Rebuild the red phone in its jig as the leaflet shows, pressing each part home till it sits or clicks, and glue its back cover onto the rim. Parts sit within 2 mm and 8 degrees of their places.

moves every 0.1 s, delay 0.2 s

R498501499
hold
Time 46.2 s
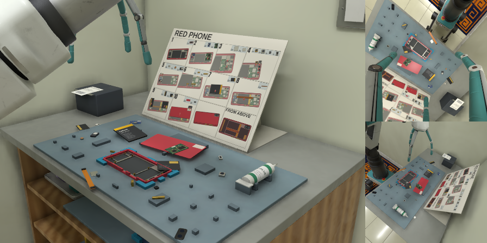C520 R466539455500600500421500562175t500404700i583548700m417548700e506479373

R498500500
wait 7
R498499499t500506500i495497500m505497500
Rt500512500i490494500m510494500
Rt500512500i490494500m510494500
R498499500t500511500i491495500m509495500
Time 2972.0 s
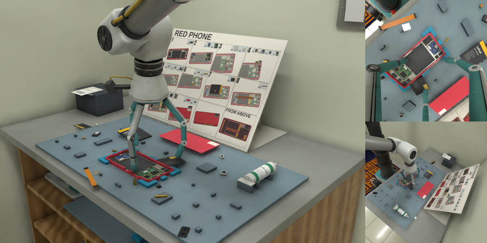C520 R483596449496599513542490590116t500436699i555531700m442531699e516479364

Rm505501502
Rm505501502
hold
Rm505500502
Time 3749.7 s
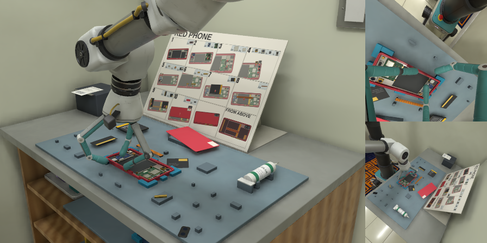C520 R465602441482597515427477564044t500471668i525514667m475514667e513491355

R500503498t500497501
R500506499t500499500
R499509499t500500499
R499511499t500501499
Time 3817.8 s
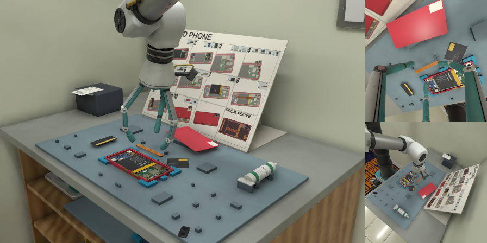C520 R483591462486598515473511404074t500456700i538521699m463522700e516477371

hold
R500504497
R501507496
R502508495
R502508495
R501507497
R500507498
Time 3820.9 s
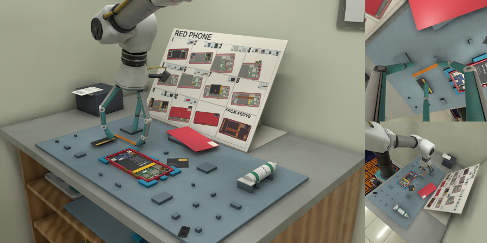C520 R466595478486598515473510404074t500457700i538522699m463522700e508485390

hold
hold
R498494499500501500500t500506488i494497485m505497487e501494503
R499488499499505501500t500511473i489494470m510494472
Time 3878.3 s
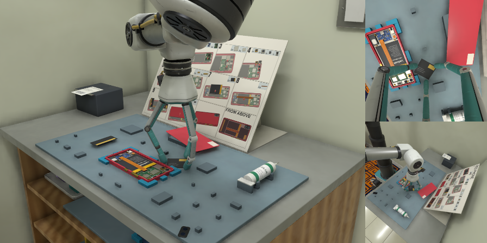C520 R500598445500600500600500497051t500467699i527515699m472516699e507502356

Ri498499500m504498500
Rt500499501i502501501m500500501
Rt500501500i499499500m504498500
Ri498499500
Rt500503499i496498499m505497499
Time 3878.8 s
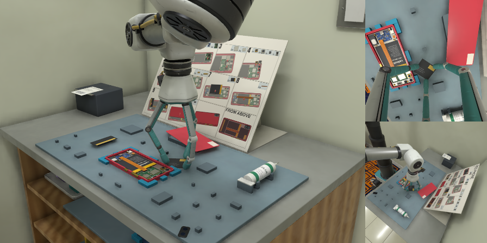C520 R501598445501600500600499497046t500471699i525514699m474515699e507502356

Rt500500501i499500500m502499500
Rt500498501i502501501m500501501
Rt500497501i502502501
Ri502502501
hold
Rt500499500i500501500m501500500
Rt500504499i495497499m506497499
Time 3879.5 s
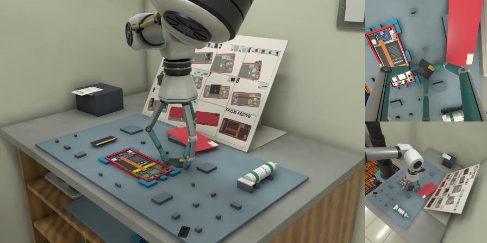C520 R501598445501600500600499497046t500471699i525514699m473515699e507502356

hold
Ri495497499
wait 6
R498501500
hold
hold
hold
hold
hold
R498500500
hold
R498499500
R498498500
R499497499
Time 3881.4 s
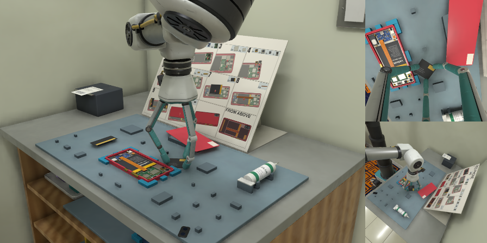C520 R500598445501600500600499497044t500472699i525513699m474515699e507502356

R499496499
hold
hold
hold
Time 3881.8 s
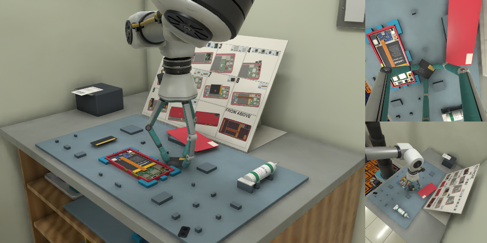C520 R500597445500600500600500497044t500472699i525513699m474514700e508502356

hold
R498498500
R498495500
R498492500
R499491500
R499492500
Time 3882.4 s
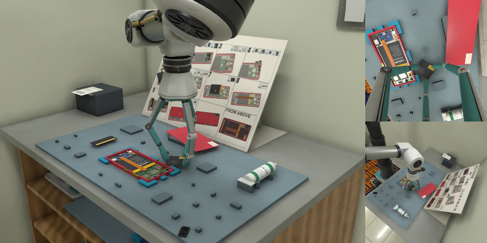C520 R500596445500600500600500497044t500472699i525513699m474514700e508502355

R499493500
hold
R498498499
hold
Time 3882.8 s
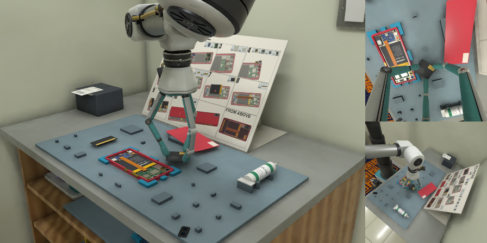C520 R500593445500600500600500497044t500472699i525513699m474514700e508501355

hold
hold
R498500499500494500500
R497500498500488500500
R496500497500479499500
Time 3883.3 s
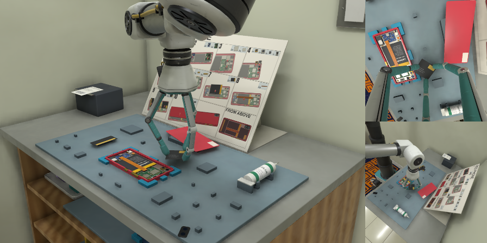C520 R500592445500600500600500497044t500472699i525513699m474514700e508500355

R494501496500473499500e504493503
R494500496500468500500
R493500495500464500500
R494500495499462500500
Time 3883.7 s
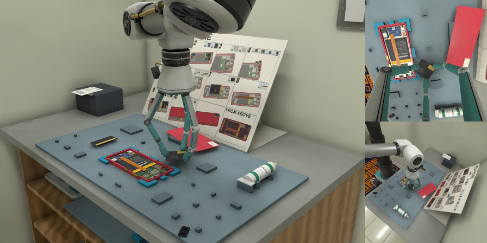C520 R500592445501600500599499516044t500472699i525513699m474514700e509499355

R493501494499462500500
R493500495499462500500
R493500495500462500500
R493500495500461500500
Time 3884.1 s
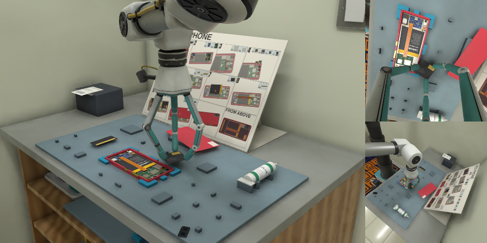C520 R498592443501600500583499555044t500472699i525513699m474514700e510497354

R493500494500461500500e504491502
R493500495499461500500
R493500495499461500500
R493501495499462500500
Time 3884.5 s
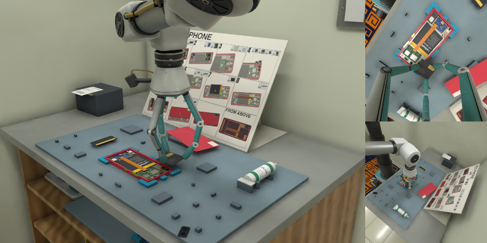C520 R496592441501600500552499586044t500472699i525513699m474514700e511495353

R493501494500462500500
R493501494500462500500
R493500494500461500500
R493500495500461500500e503491503
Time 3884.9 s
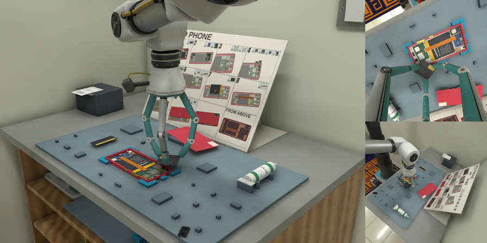C520 R494592440501600500510500600044t500472699i525513699m474514700e512492353

R493500495499461500500
R493500495499462500500
R493501495499462500500
R493501495500461500500
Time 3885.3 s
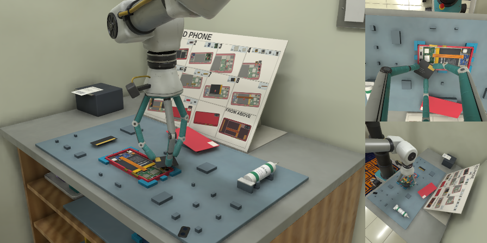C520 R493592438500600500465500594044t500472699i525513699m474514700e513489353

R493501494500461500500
R493500494500461500500
R493500494500462500500
R493500495500462500500e503492504
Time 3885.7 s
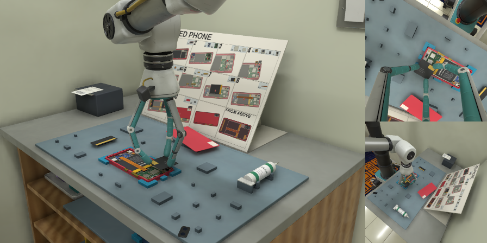C520 R491592436500600500428500570044t500472699i525513699m474514700e514488353

R493500495500461500500
R493500495500461500500
R493500495500461500500
R493501494500462500500
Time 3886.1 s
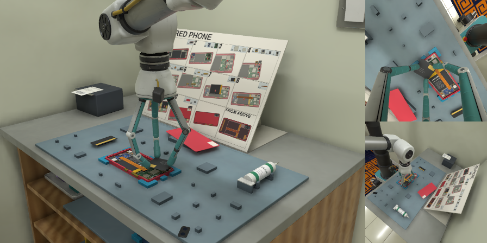C520 R489592435500600500405500532044t500472699i525513699m474514700e515485353

R493500495500461500500
R493501494499461500500
R493500495500461499500e502493505
R494501495500462499500e503490505
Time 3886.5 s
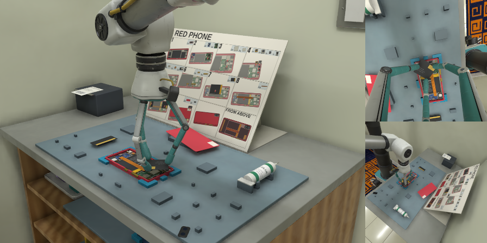C520 R487592433500600500401500488044t500472699i525513699m474514700e515483353

R493500495500464500500e502492504
R494500495500468500500e501495504
R494501496500473500500e501496503
R496504497500481500500
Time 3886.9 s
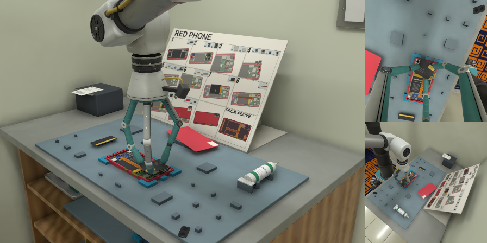C520 R486592431500600500415500447044t500472699i525513699m474514700e516481354

R497506498500489500500
R498506499500495500500
hold
hold
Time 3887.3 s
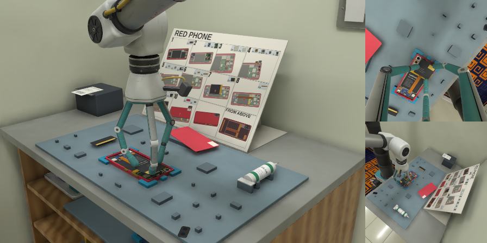C520 R484593430500600500432500427044t500472699i525513699m474514700e516480354

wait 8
R498502500
R498503500
R498504499
R498504499
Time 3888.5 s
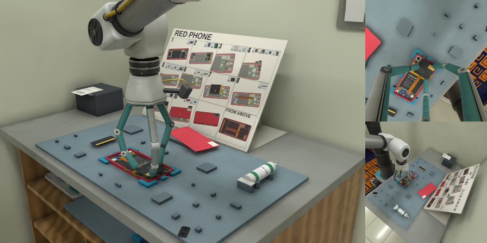C520 R484594430500600500433500426044t500472699i525513699m474514700e516480354

hold
hold
Rt500499500i498500499m503499499
Rt500495501i503503500m498502500
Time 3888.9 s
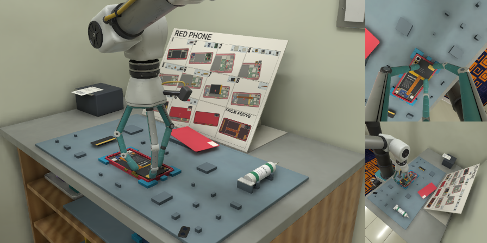C520 R484595430500600500433500426044t500472699i525513699m474514700e516481354

Rt500492501i506504500m495503500
Ri507505500m494504500
Ri506504501m496502500
Rm499501500
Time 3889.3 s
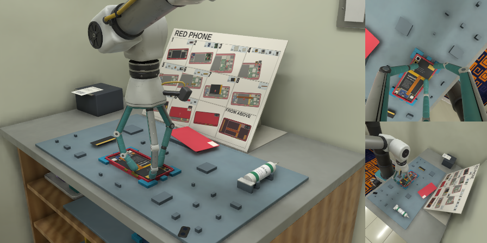C520 R484595430500600500433500426051t500467700i527515699m472516699e516481354

Ri500500501
Ri499499500
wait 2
R499499500
R499497500
R499493500
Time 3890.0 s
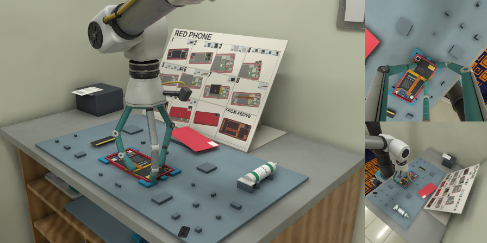C520 R484595430500600500433500426059t500464700i532518700m469518699e516481354

R498491500
R498492500
hold
R499499499
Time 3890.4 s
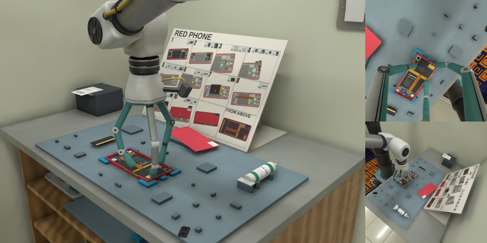C520 R484593430500600500433500426059t500464700i532518700m469518699e516480354

hold
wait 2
R499504501t500503500i497498500m502499500
R500507502t500509500i492496500m507496500
Rt500513500i489494500m510494500
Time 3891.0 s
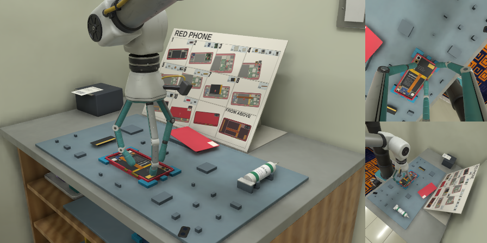C520 R484592430500600500433500426059t500464700i531518700m469518699e517479354

R500504501t500506500i490495500m510494500
Rt500505500i495497500m504498500
Ri498499499
Rt500507498i495497498m504497498
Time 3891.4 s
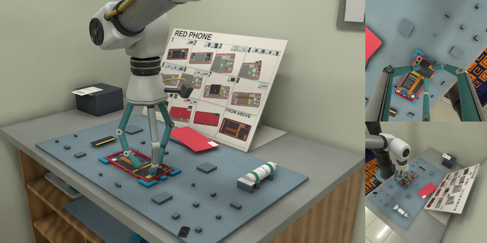C520 R485594431500600500433500426034t500476700i520512700m480512699e516480354

Rt500501500i500499500m502499500
Ri501500501
hold
R498502500
R498504500
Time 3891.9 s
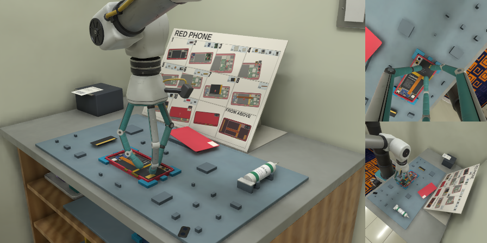C520 R485594431500600500433500426029t500479700i518510699m482511699e516480354

R498505500
R499505499
hold
hold
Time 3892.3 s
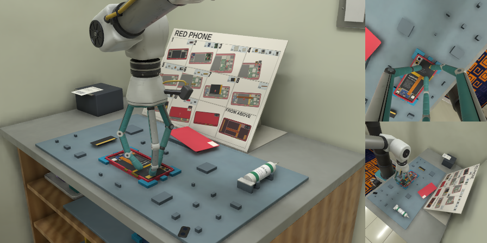C520 R485595431500600500433500426030t500479700i518510700m482511699e516481355

hold
hold
Rt500499500
hold
Ri501501500
hold
hold
R498502500
Rt500499500
hold
Ri501501501
hold
Rm499499501
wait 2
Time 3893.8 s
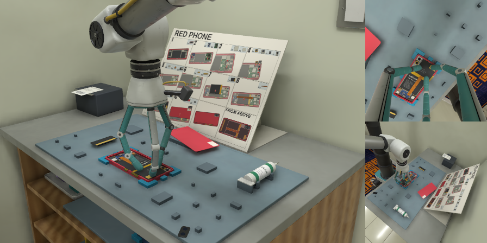C520 R485595431500600500433500426030t500478699i519511699m482511699e516481355

R499504499t500501500
R499506499
R499508499m498500500
R499510499
R499512499
R498513499499500500500t500499500m498499501
hold
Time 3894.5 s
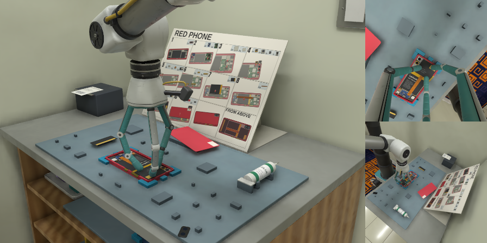C520 R485595431500600500433500426030t500479699i519511699m482511699e516481355

Rt500500501
R499512498t500503500i496497500m503497500
Ri496497499
hold
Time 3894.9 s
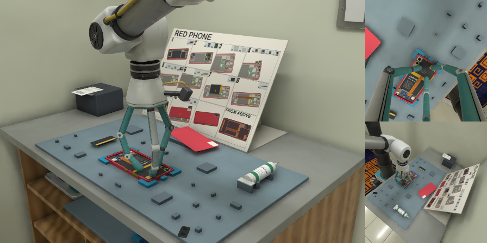C520 R485596431500600500433500426030t500480699i519512699m482512699e516481356

hold
R498510497
R498508497
R498506497
R498503497
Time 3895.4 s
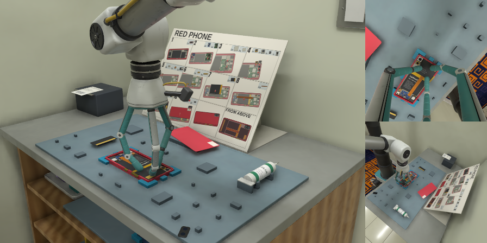C520 R485596432500600501433501426027t500481698i516510698m483513698e516481356

R498502497
R498500497
Rm502498500
Ri500500501m501499500
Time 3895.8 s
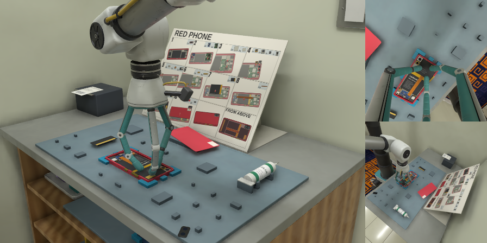C520 R485596432500600500433500426024t500480699i515509698m484510698e516481355

Rt500496501i504502502m496502501
Rt500496501
hold
Rt500498500
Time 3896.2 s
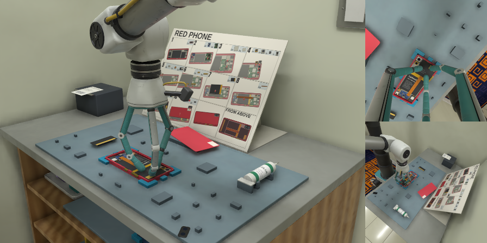C520 R485596431500600500433500426023t500482699i516509699m485509699e516481355

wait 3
R498495500500501500500t500497500i505503500m496502500
R498490500501504500500t500494500i509505500m492505500
R495489500502513501500i507504500
R493494500502523502500i502501500m497502500
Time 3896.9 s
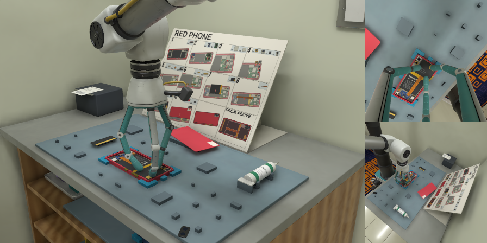C520 R485595431500600500433500426032t500477699i519511699m481511699e516481355

R490498500502530504500
R490501501503534505500
R490501501503536505500
R490501500502536505500e498505491
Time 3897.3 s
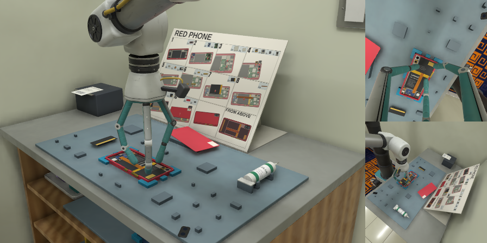C520 R483592431498600502419500442045t500472699i525514699m475515699e516481353

R489500501502536506500e498504492
R489501501501536506500
R489501501501536507500
R489501500501536507500
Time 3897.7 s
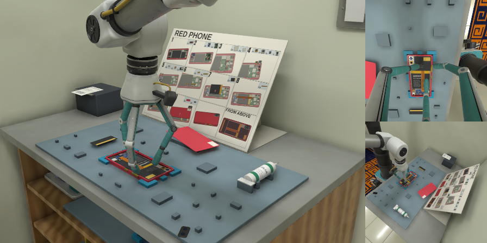C520 R480592432494600506402495479045t500472699i525514699m475515699e515483349

R490501500500536508500
R490501501500536508500
R490501501499535508500
R490501501499533508500
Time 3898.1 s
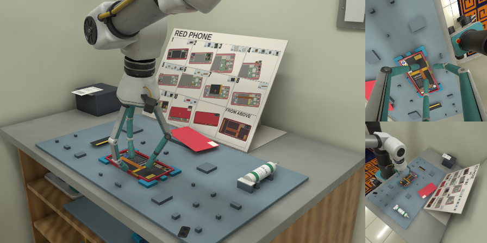C520 R477593433489599511403487520045t500472699i525514699m475515699e514486345

R491500500499529507500
R492501500499524506500
R494500500500518505500
R495501500500512503500
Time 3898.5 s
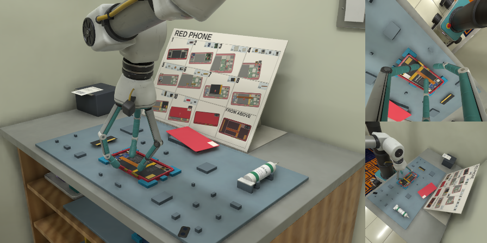C520 R474593433485598515419479555045t500472699i525514699m475515699e513488342

R497502500500507502500
R497504500
R498505500
R498505500
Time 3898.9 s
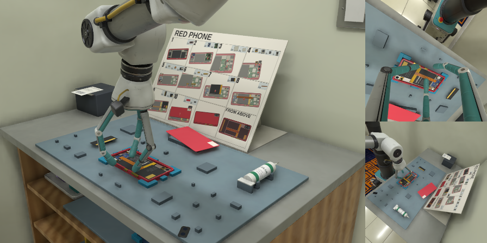C520 R472592433483597517431476568045t500472699i525514699m475515699e512489340

R498504499
hold
hold
hold
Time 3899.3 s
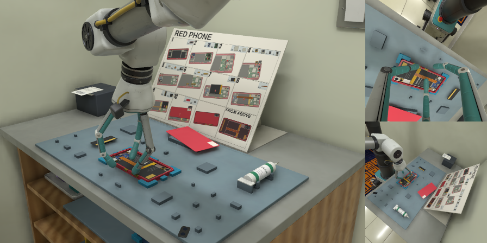C520 R472594434483597517432476569045t500472699i525514699m475515699e512490340

hold
R498502500
R498503500t500499501
hold
hold
Rt500498501
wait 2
R498505500e502498504
R498506500
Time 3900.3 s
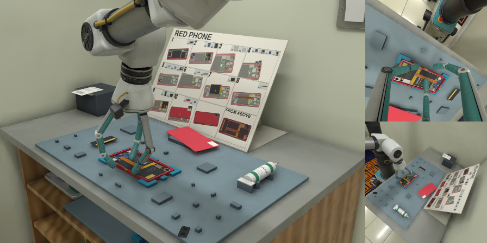C520 R472594433484597517432476569044t500472699i525514699m475515699e512490340

R498508500
R498508500t500497501
R498508500t500496501
hold
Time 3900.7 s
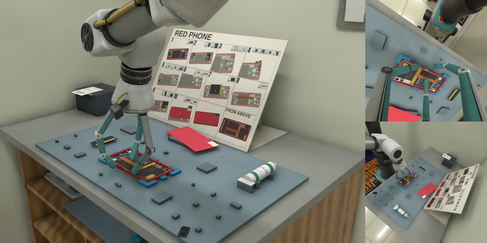C520 R472594433484597517432477569043t500474699i525514699m475515699e512489341

Rt500495502
Rt500494502
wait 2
R498509500t500493503
R498511500
R498512500t500492503
R498513500
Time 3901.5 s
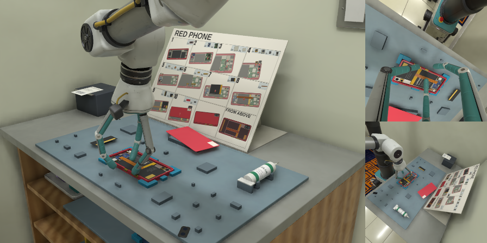C520 R472594433484597516432477569043t500474698i525514699m475515699e512490341

hold
Rt500490504
hold
Rt500489504
Rt500488504
hold
Rt500488504
